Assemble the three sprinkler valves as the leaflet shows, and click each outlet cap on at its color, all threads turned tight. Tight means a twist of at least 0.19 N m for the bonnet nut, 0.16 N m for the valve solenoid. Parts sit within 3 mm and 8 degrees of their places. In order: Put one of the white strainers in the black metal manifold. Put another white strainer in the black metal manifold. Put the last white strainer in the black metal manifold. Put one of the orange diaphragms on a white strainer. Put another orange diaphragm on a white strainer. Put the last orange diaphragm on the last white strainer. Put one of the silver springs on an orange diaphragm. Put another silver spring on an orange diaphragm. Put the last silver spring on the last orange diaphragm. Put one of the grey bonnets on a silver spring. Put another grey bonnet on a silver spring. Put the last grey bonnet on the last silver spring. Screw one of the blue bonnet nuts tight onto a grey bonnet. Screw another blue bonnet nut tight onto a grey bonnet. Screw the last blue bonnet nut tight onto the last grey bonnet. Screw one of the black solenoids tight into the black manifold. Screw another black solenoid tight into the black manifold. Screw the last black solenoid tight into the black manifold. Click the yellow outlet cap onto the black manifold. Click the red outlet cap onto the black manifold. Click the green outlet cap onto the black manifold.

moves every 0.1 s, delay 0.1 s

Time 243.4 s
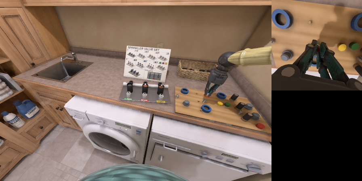C540 R625612381500600500589500454011e650502276

R448491512500496501500e477489522
R447492513500496501500e476489522
R447493512500496501500e475491523
R448492512500496500500e474491522
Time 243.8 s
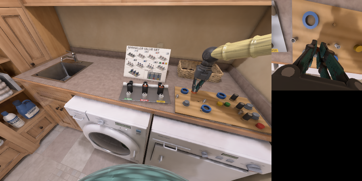C540 R599607387500600499592499460011e636495289

R448493512501496500500e474492522
R448494512501496501500e473493523
R448494512500496501500e472494523
R448495512500496501500e471496523
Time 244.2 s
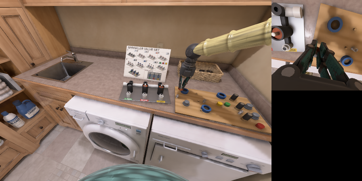C540 R580605392501600500594499465011e627492296

R448495512500496500500e470497522
R449495512500496500500e469498522
R448496512500496501500e468499522
R448497513501496501500e468500521
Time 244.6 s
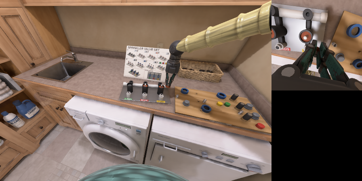C540 R555602398501600499596499472011e610491309

R448498512501497500500e467501521
R448498512500496500500
R448498512500496501500
R448499512500496501500e466505520
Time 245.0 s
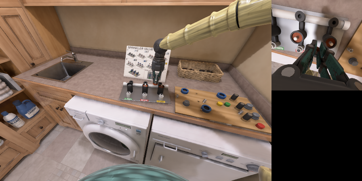C540 R535601403501600500597499477011e598491316

R448499512501496501500e466507519
R449501512501496500500e465508519
R451502512500497500500e464509518
R453503511500497501500e466510516
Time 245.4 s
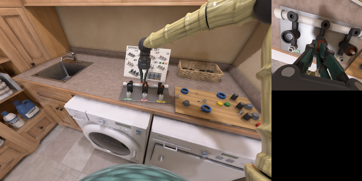C540 R512601409501600500598499483011e582494325

R458505510501497501500e470511514
R465507508501497500500e474511512
R474509506
R481511504500498501500
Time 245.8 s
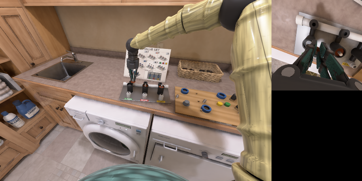C540 R494603413501600500599499487011e568499331

R489510502
R496507500
R499504500
R500501500
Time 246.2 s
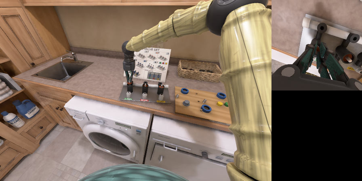C540 R489608414500600500599500489011e564502334

hold
hold
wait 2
R501500500
hold
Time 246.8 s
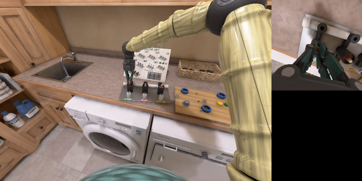C540 R489608414500600500599500489011e564502334

hold
hold
R499504499
R499508499
R500511499
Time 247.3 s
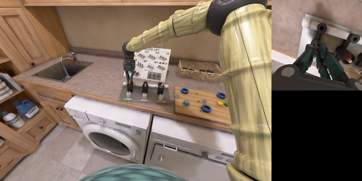C540 R489609414500600500599500489011e564502335

R500511499
R500508500
R500505500
hold
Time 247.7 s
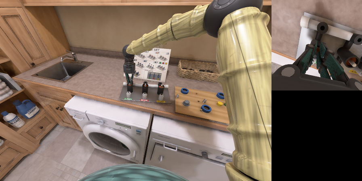C540 R489613414500600500599500489011e563503335

hold
hold
R500500500500500499510
hold
hold
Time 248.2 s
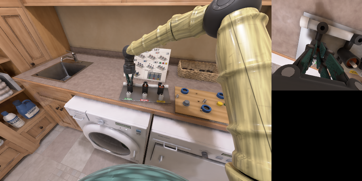C540 R489613414500600500599500489011e563503336

hold
R500496500
R499490500e505498498
R500486499
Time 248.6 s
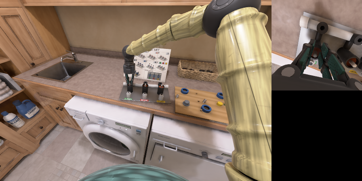C540 R489613414500600500599499489021e563503335

R501487499
R506489498
R515492496
R528494493500499501510
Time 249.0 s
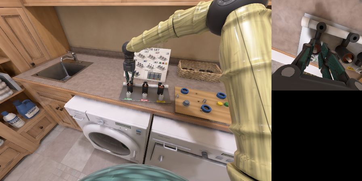C540 R491607413501600500599499489021e567500333

R540495489e535490487
R548496487500499500500e540490485
R551497486500498500500e541491483
R551497486e541492481
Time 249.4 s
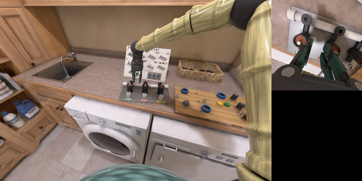C540 R509606409500600500600500490031e583496326

R552498486500499499500e541494481
R552498486499499499500e540495480
R552498486499498499500e539497479
R552498486e539498477
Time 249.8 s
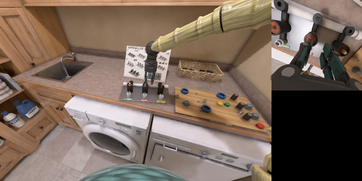C540 R531605402500600500600500492031e601494317

R552498485500499500500e539498475
R551501485e537500476
R551506487e534504479
R549513489499502499500e531507483
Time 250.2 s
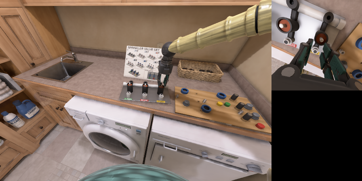C540 R554605396499600501600501494031e618494307

R546519491e527509487
R540522494500502499500e522510490
R534522494500503499500e519510493
R527519495
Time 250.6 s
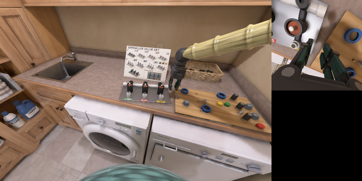C540 R571612393500600500600500492031e626497303

R520516497500502500500
R514513498
R508509499
R502505499
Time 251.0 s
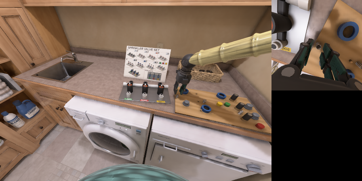C540 R581620391499600500599501489031e632501301

R499502500
R499500500
hold
hold
